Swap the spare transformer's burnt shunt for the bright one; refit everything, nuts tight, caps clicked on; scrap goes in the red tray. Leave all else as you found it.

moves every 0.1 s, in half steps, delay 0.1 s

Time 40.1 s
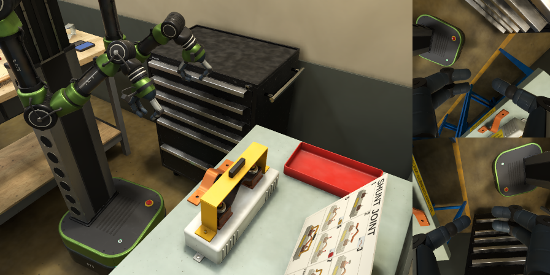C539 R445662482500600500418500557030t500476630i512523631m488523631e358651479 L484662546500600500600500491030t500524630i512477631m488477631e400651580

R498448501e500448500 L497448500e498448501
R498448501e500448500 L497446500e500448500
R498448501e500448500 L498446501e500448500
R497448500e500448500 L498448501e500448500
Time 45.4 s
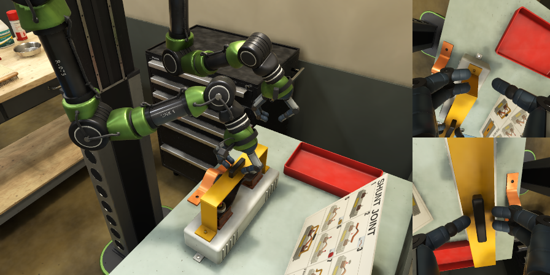C539 R516661414494600505418492557030t500476630i512523631m488523631e422627422 L548651458500600500597500474030t500524630i512477631m488477631e473626519

R496498501
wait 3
R500498500
R502498499t500505500i500496500m500496500
Ri500495500m500495500
Rt500505500i500495500m500495500
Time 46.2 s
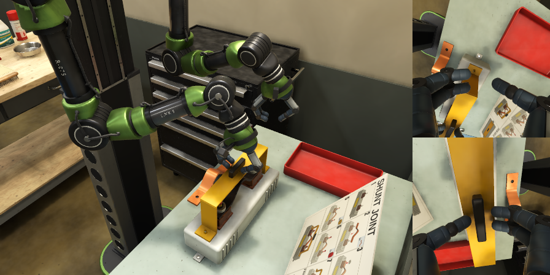C539 R516661414494600505418492557026t500478630i512521631m488521631e422627422 L547651458500600500597500474030t500524630i512477631m488477631e473626519

Rt500505500i500495500m500495500
Rt500505500i500495500m500495500
Rt500505500i500495500m500495500
Rt500505500i500495500m500495500
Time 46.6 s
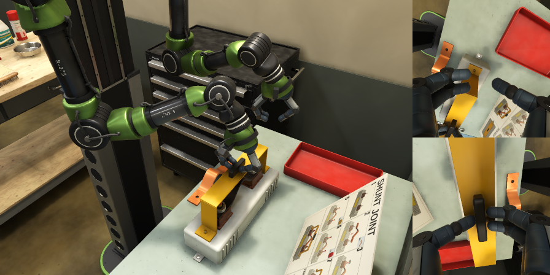C539 R517661414494600505418492557014t500484630i512515631m488515631e422627422 L548651458500600500597500474030t500524630i512477631m488477631e473626519

Rt500501500i500495500m500495500
Rt500504497i500498498m500498498
Rt500511493i500494496m500494496
Rt500516488i500490493m500490493
Rt500516488i500488493m500488493
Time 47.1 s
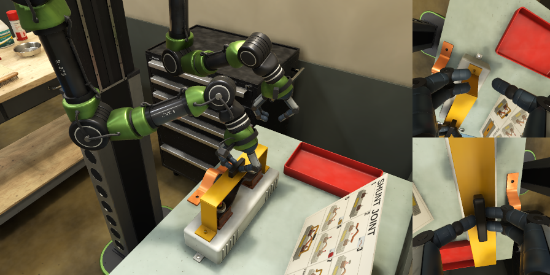C539 R516661414493600505418492557009t500486629i512513630m488513630e422627422 L548651458500600500597500474030t500524630i512477631m488477631e473626519

Rt500515489
Rt500515491
R497494500
R497482500
R502466499
